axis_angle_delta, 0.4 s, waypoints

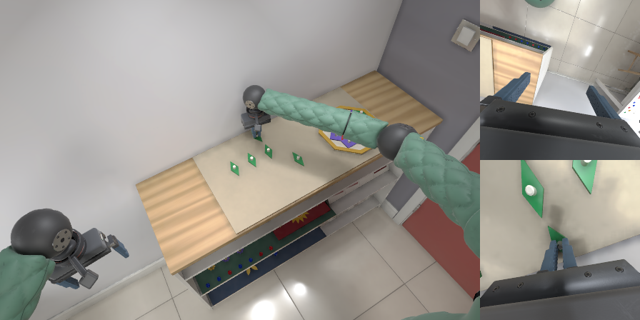R 941 -258 29, 0 0 -100, 29 96 0, 11. L 626 397 323, 0 0 -100, 0 100 0, 110. Base. Camera 264 186 990, 51 -26 -82, -55 -83 -8

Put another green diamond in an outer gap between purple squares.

right position: -0.3 -1.2 3.7; rotation: -0.04 -0.04 1.00 2.0; gripper: 0.0
left position: 0.0 0.0 0.0
base: 0.0 0.0 0.0
